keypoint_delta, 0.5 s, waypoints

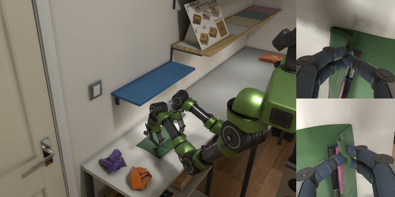R 195 1045 1418, 25 94 -21, 72 -33 -61, 0, tips 0 -6 143, 12 5 145, -12 6 145. L 68 1043 1292, 25 95 -20, -74 32 59, 0, tips 0 4 142, 12 -7 145, -12 -5 145. Camera 1093, 1 50 87, 100 -1 0

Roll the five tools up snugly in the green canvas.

R494504506502500498502499498t500504498i500497499m500497499 L492507505504499500504499500t500492496i500509496m500508497
